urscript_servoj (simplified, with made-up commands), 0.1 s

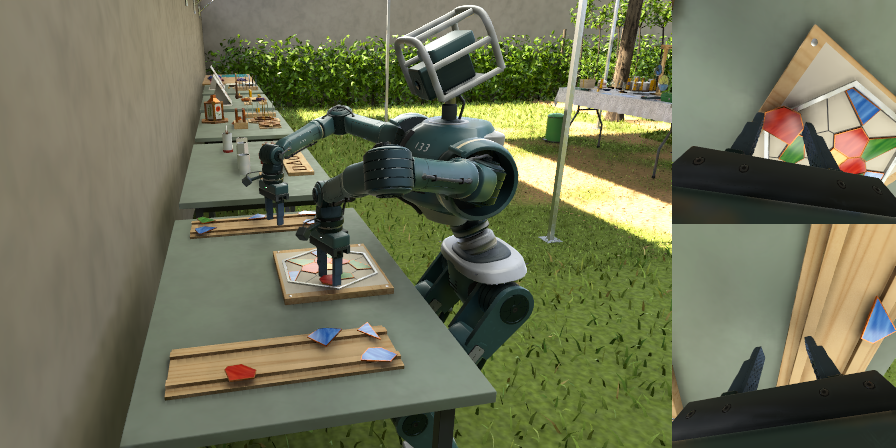R joints 107 64 -118 101 -85 75 12, 450 -348 849, 0 1 -100, 39 -92 -1, 57. L joints 108 33 -118 120 -85 67 104, 364 110 849, 0 0 -100, 35 -94 0, 54. Torso joints 321. Base. Camera 591 1256 1400, -20 -92 -34, -98 21 -1
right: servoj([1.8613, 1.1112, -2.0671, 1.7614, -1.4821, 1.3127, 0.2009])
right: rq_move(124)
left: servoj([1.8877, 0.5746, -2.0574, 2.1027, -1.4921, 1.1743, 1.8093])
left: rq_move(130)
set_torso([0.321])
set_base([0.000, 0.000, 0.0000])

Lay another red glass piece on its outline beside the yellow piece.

right: servoj([1.8504, 1.1337, -2.0716, 1.5836, -1.4535, 1.3271, 0.1368])
left: servoj([1.8814, 0.4399, -2.0280, 2.1259, -1.4855, 1.1539, 2.0962])
left: rq_move(153)
set_base([0.000, 0.000, 0.0002])
